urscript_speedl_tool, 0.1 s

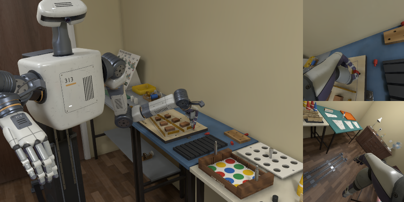R -290 382 634, 0 100 0, 76 0 -65, 96, tips 15 -12 123, 21 106 124, 4 106 125, -13 107 122, -28 104 102. L 199 697 1531, 3 100 5, -52 5 -85, 2, tips 15 -35 125, 16 -60 125, 7 -44 66, -10 -41 59, -22 -40 53. Base. Camera 751, -2 34 94, 100 5 0

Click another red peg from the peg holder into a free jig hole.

speedl(in_tool([0.000, 0.000, 0.000, 0.00, 0.00, 0.00]), a=5) # right
rq_move(0) # right
set_thumb([0.000, 0.000, 0.000]) # right
set_index([0.000, 0.000, 0.000]) # right
set_middle([0.000, 0.000, 0.000]) # right
set_ring([0.000, 0.000, 0.000]) # right
set_little([0.000, 0.000, 0.000]) # right
speedl(in_tool([-0.004, 0.001, 0.018, 0.05, -0.07, 0.01]), a=5) # left
rq_move(255) # left
set_thumb([0.000, 0.000, 0.000]) # left
set_index([0.000, 0.000, 0.000]) # left
set_middle([0.000, 0.000, 0.000]) # left
set_ring([0.000, 0.000, 0.000]) # left
set_little([0.000, 0.000, 0.000]) # left
set_base([0.000, 0.000, 0.00])
